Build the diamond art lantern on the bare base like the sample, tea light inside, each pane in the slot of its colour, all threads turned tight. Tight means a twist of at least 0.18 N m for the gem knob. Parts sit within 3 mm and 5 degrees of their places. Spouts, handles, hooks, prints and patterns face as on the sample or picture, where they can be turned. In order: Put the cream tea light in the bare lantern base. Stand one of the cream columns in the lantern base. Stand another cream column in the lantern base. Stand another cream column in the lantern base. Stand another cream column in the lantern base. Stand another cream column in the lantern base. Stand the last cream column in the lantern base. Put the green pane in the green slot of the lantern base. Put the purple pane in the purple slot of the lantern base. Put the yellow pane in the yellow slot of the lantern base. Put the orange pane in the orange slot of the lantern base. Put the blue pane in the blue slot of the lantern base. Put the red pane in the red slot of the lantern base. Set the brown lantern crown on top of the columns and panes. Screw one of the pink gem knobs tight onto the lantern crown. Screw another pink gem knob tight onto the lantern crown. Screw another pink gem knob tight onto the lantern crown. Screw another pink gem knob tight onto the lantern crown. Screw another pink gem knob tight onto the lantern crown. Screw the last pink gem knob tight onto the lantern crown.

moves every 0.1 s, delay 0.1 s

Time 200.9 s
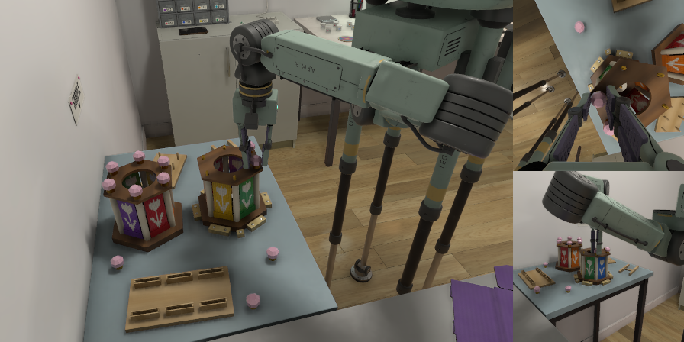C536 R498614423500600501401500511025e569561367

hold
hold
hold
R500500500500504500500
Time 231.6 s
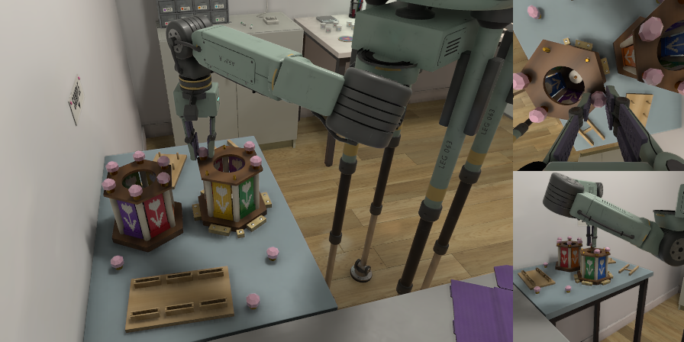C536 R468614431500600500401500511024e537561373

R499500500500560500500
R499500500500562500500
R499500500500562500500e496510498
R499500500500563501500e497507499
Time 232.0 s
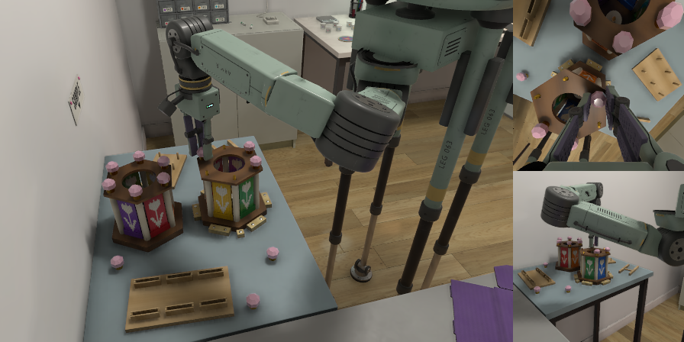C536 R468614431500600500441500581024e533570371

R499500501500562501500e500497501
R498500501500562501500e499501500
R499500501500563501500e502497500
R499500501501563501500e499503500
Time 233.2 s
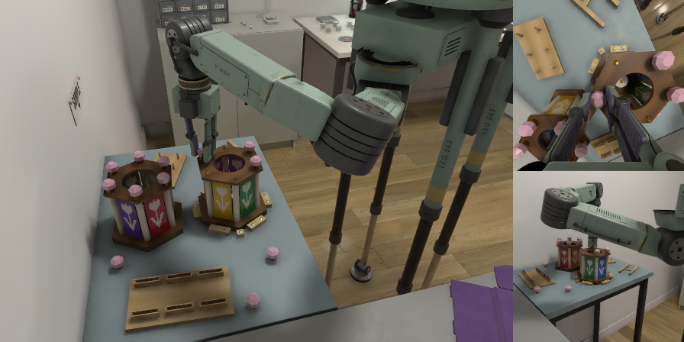C536 R468614431500600500590500456024e533570371

R500500502501562500500e502499499
R500500502501559500500e499503499
R501500502501552500510e503496500
R501500502501533500507e504494500
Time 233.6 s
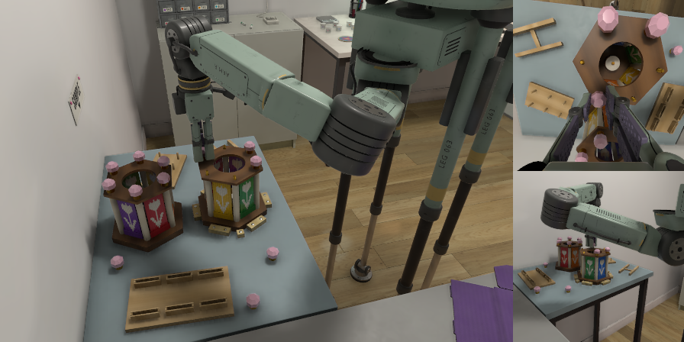C536 R468614431500600500524500403024e533570371

R500500501501514500500
hold
R500501500500496500500
R500500500500478500500
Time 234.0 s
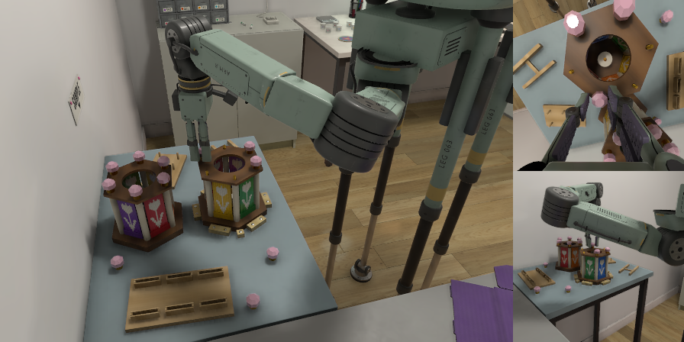C536 R468614432500600501494501400031e533569372

R500500500500459500500
R500499500500446500500
R500500500500441500500e506483504
R500500499500439500500e504489503
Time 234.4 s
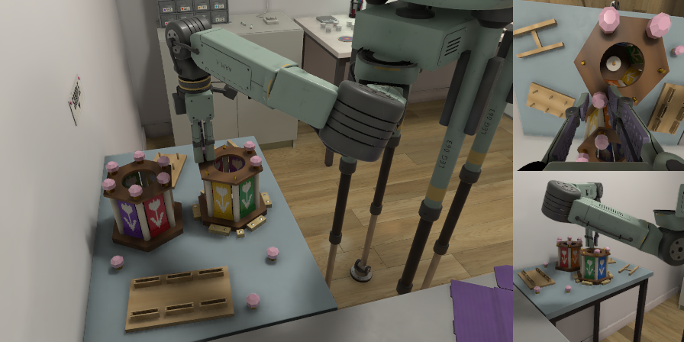C536 R468614432500600501542501409031e535564373

R500500500500438500500e500500500
R500500500500437500500e500500500
R500500500500438500500e499503499
R500500499500437499500e500502499
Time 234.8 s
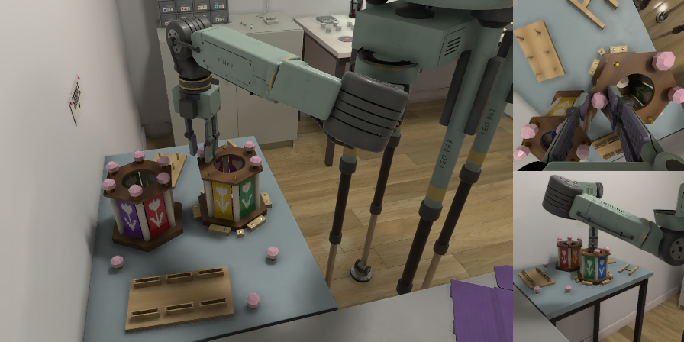C536 R467614432500600500597500474031e536562373

R500500500501437500500e500502500
R500500500500437500500e501499500
R501500500500439500500e501497501
R500500500500438499500e500501499
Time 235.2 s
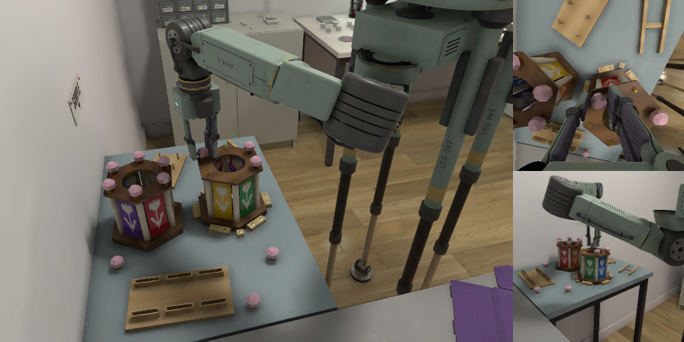C536 R468614431500600500580500560031e536562373

R500500500500438500500e501499500
R500500500500438500500e499503499
R501500500500438500500e502497500
R500500500500438500500e500500500
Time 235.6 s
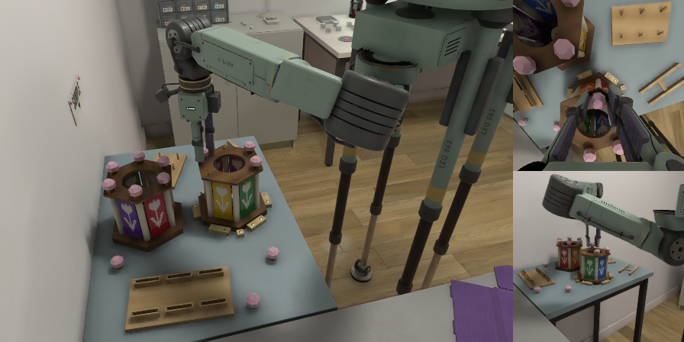C536 R468614431500600500504500600031e536562373

R500500500500438499500e500498501
R500500500501437500500e500502500
R500500500500438500500e500502499
R500500500500442500500e499501500
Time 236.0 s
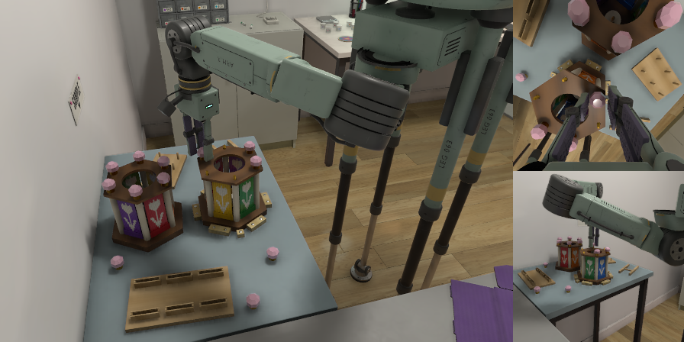C536 R468614431500600501425500566031e537561373

R500500501500449499469
R500500500500468500500
R500500500500486500500
hold
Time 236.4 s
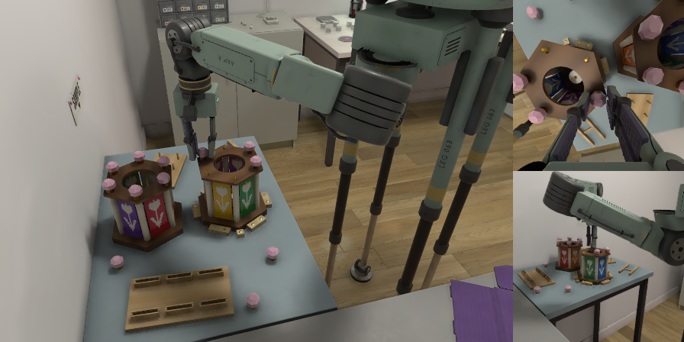C536 R468614431500600500400500503025e537559374

hold
hold
hold
hold
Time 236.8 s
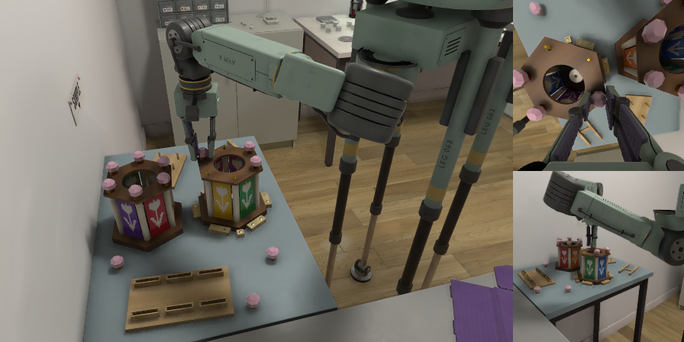C536 R468614431500600500400500501024e537559374

R500500500500513500500
R500500500500527500500
R500500499500543500500e492520495
R499500499500554500500
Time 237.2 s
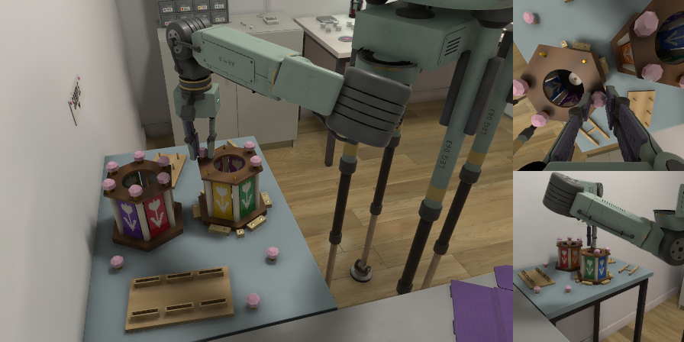C536 R468614431500600500402500519024e537561373

R499500500500561500500
R499500500500562500500
R499500500500564501500e497508499
R499500500500562501500e500501500
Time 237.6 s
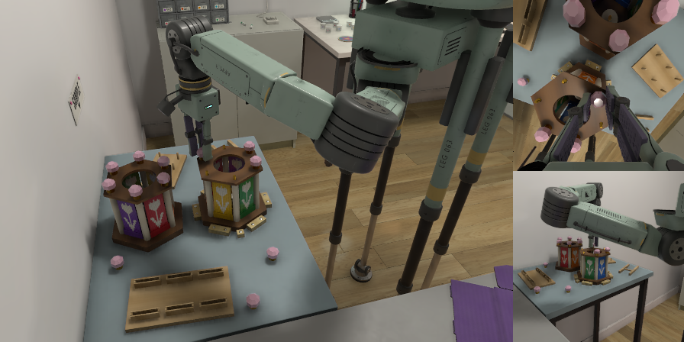C536 R468614431500600500446500584024e533570371

R499500500500562501500e501497501
R499500501500562500500e499501500
R499500501500562500500e500499500
R499500501500562500500e499500500
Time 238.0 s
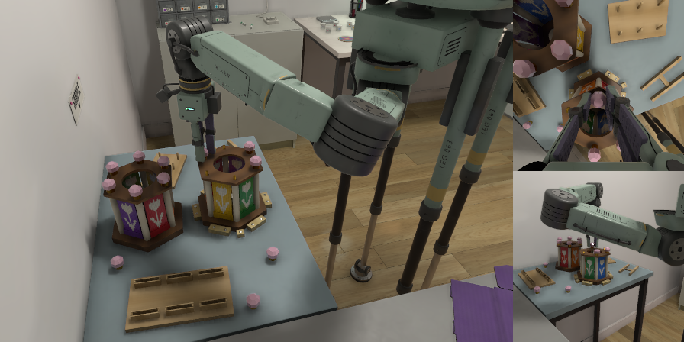C536 R468614431500600500532500595024e533570371

R499500501500562500500e501498500
R499500502501562500500e500500500
R499500502501562500500e501498500
R499500502501564500500
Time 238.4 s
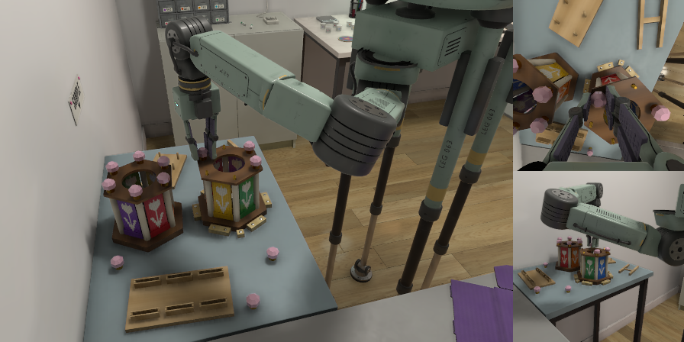C536 R468614431500600500593500536024e533570371

R500500502501563500500e500500500
R500500502501563500500e500501500
R500500502501563500500e502496500
R500500502500563500500e499502500
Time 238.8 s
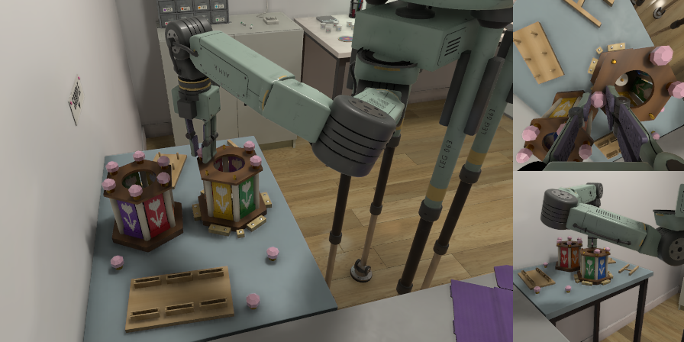C536 R468614431500600500586500449024e533571371

R500500502500563500500e501497500
R500500502500560500500e499502500
R501500501500543500500
R501500501500525500500
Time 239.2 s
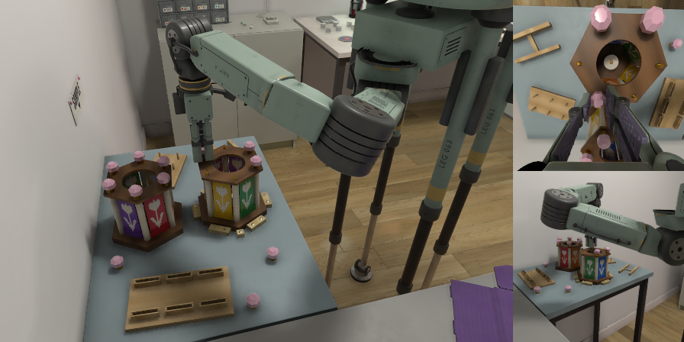C536 R468614431500600500516500401024e533571371

R500500501500510500500
hold
R500500501500501500500
hold
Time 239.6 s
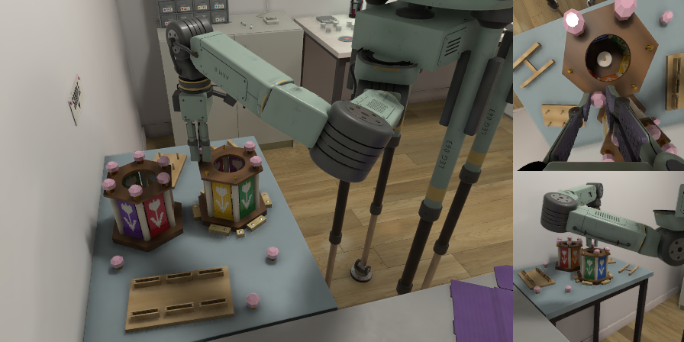C536 R468614431500600500494500400024e532573371

R500500501500502500500
R500500501500507500500
R500500501500511500500e502495500
R500500501500509500500
hold
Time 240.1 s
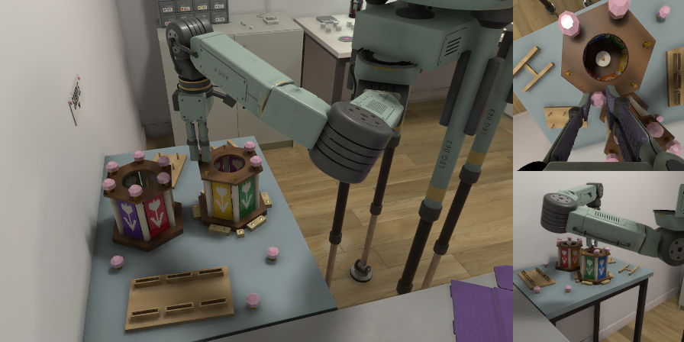C536 R468614431500600500487500401024e532572371

hold
R500500500500501500510
hold
hold
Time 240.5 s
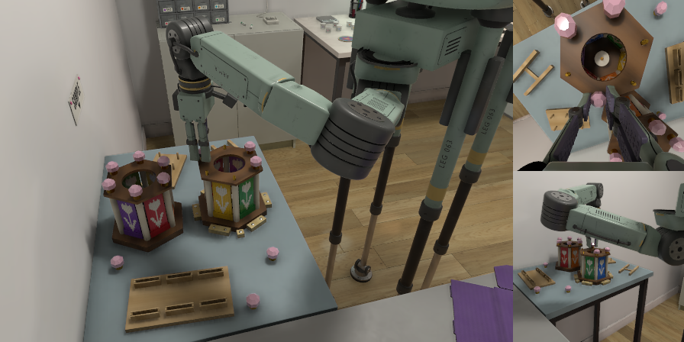C536 R468614431500600500483500401025e532572371

R500500500
R500498500
R500491500
R500482499500499500500
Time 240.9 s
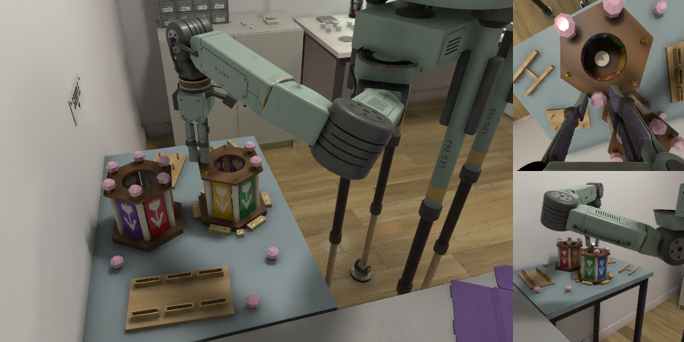C536 R468614432500600500483500401034e532571371

R500472495500495500500
R500467488501489500504
R500477470502479501500
R500494453502469501500
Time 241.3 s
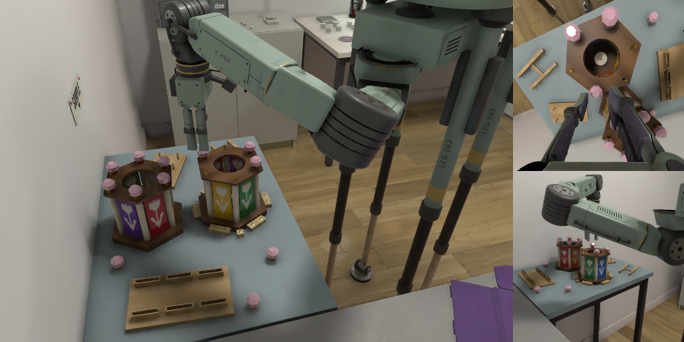C536 R468604429500600500490500400035e534567372

R499511441503459500500e538501487
R497519439504451500500
R490523441505446500500
R482525446505444500500
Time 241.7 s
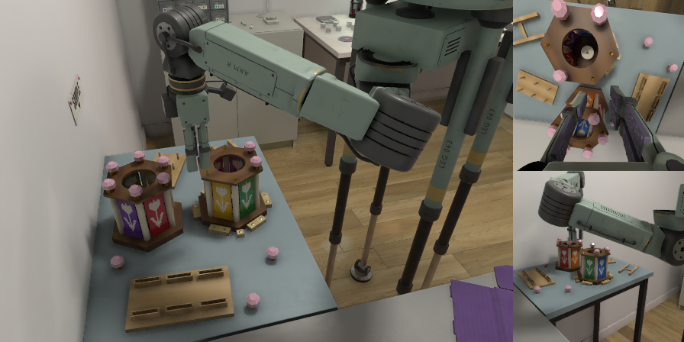C536 R467606408498600504543505410038e548566367

R471526455505445499500
R461526463505445498500
R451525472506446497500
R447525481506449497500
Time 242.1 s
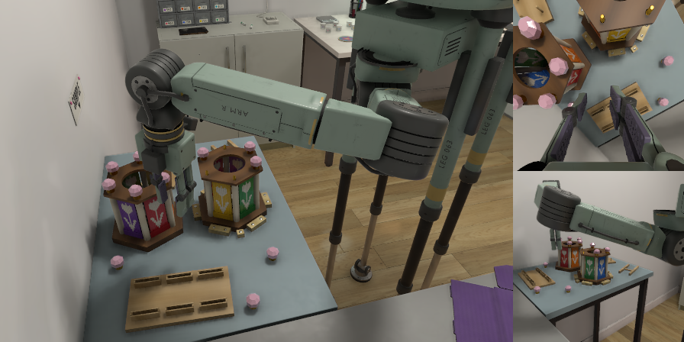C536 R456616388494599509595508469038e548569367

R448526486505453497500
R454527491504461498500
R463528495503470499500
R470529498503477499500
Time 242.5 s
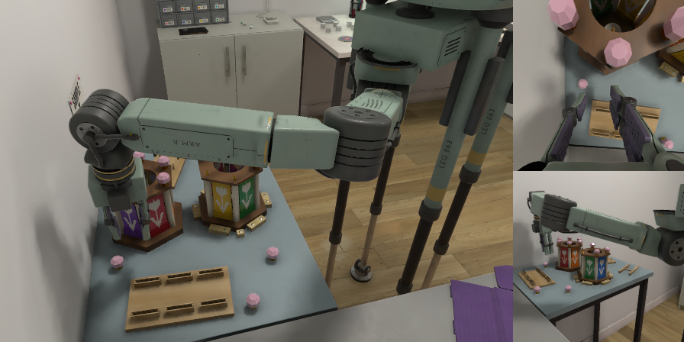C536 R437627381492599513594503534038e531574371

R482526500502485499500
R490522503501491500500
R496512503
hold
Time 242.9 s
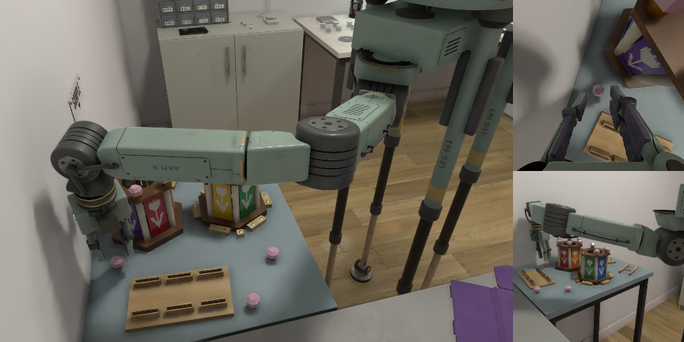C536 R428637380491599515582499557038e524579373

R500500501500500500500
hold
R500500500
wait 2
R500507501
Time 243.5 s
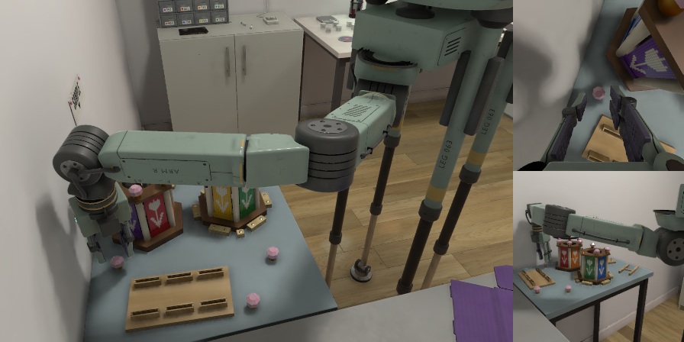C536 R428638380490598515582499558038e524580373

R500515501
R499519501
R498518502
R499513502
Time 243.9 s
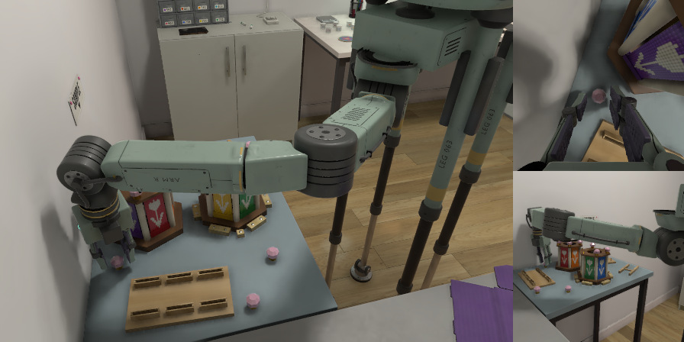C536 R427644381490598515582499557038e524582373

R499508501500500500462
R500503500
hold
hold
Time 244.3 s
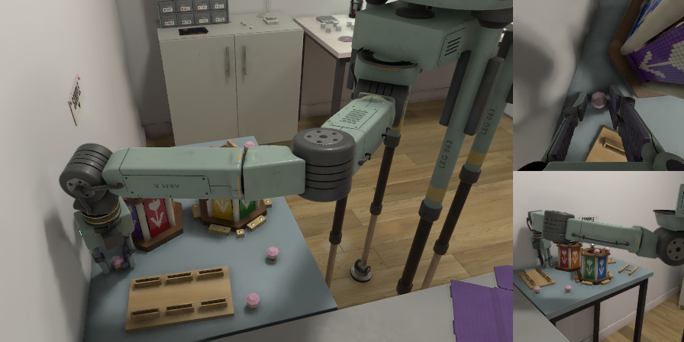C536 R427647381491598515582499557032e523584373

hold
hold
hold
hold
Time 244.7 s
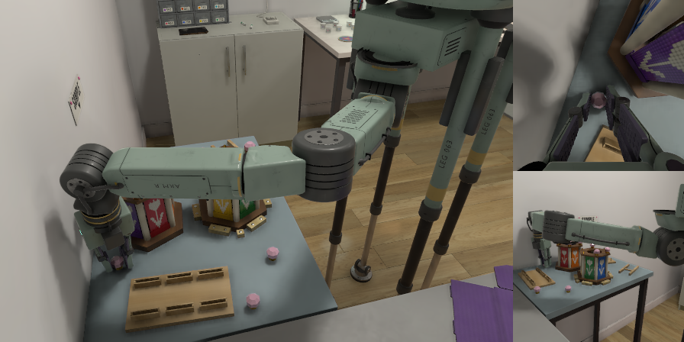C536 R427647381491598515582499557024e523584373

hold
hold
R500493500500498500500
R502484500500495499500
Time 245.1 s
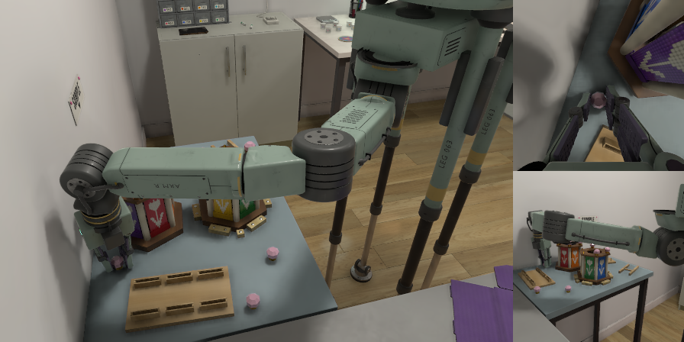C536 R427647381491598515582499558024e523584373

R511472500499486498500
R521465500499475496500
R534463500499464494500
R543464500499455493500
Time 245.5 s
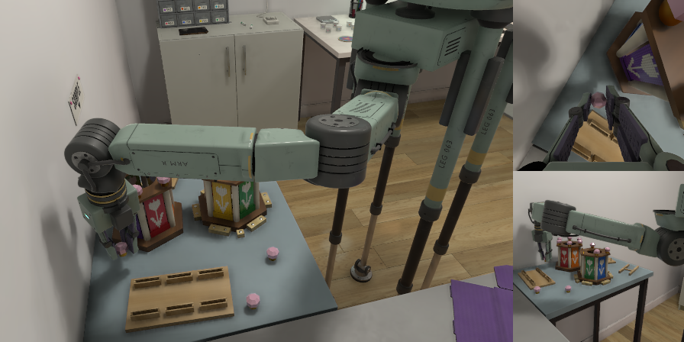C536 R433635381491599511564498577024e528577372

R547470501498451494500e539468494
R546474503498450494500e537482493
R543476507498449495500e532495492
R538476511498450496500e526495495
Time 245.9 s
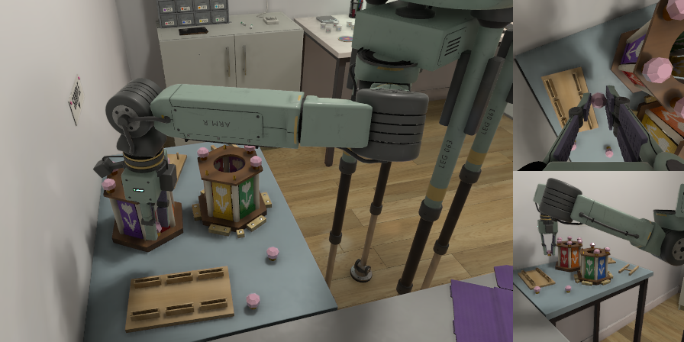C536 R452623382494600502499498600024e544565369

R533476518497450498500e519493498
R529474526496449499500e513487502
R523475534496449500500e503487505
R517475539496450500500e493487507
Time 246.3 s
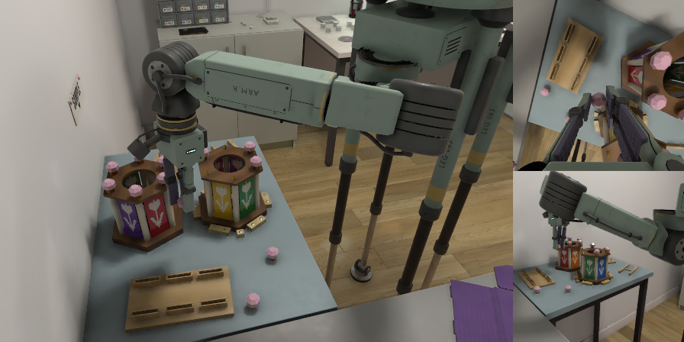C536 R465613391497600493434503575024e553561368

R511477543496451501500e485486510
R508479545496454502500e479488511
R506486542496463503500e480489511
R505493536497472503500e481494508
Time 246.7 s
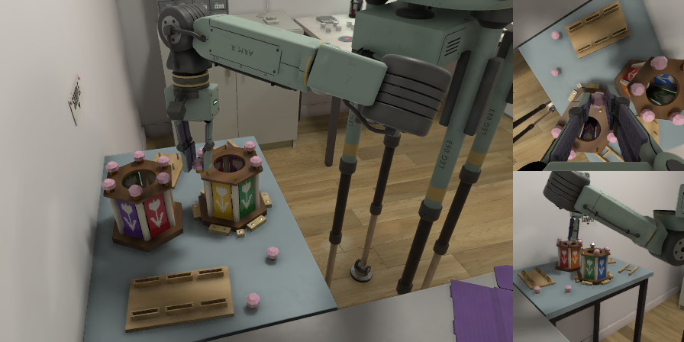C536 R470603408501599486401503517024e548556372

R504502527498480502500e483503504
R503510519499486501500e486507501
R501516510499491501500
R500515504500494501500
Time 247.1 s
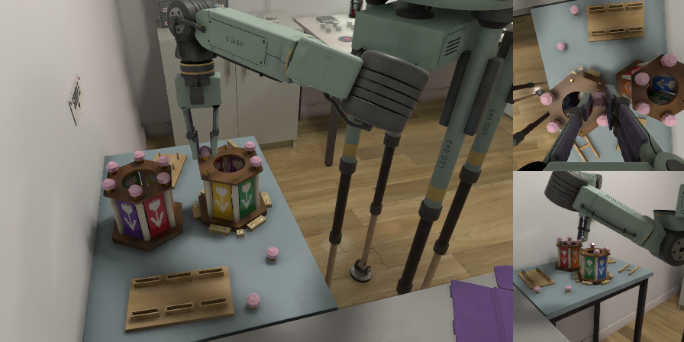C536 R471605418502598483400500490024e542555374

R500510501
R500504500500499500500
hold
hold
